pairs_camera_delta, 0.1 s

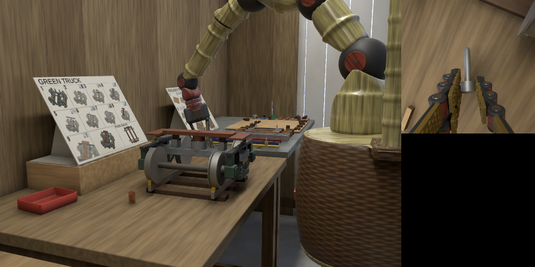R 24 66 1475, 27 96 3, -96 27 -6, 20. Base. Camera 364, -1 -99 -16

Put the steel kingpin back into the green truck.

position x=-5 y=-11 z=+25 rotation rx=+14.5 ry=+10.3 rz=-5.5 grip=-9 | base forward=+0 left=+0 turn_left=+0.0
